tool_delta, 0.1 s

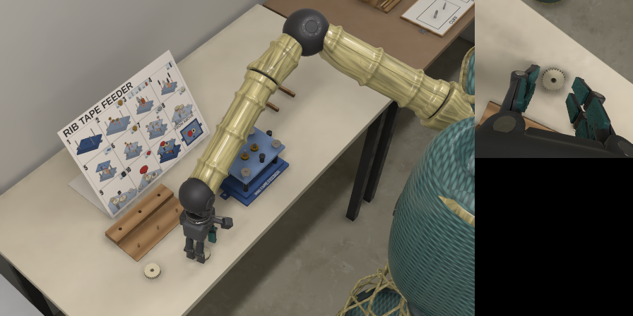R -90 1438 853, 1 100 0, -41 0 -91, 56. Base. Camera 1486, 0 78 63, 100 0 0

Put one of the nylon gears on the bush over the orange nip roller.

R501500506500500497500 B500500500
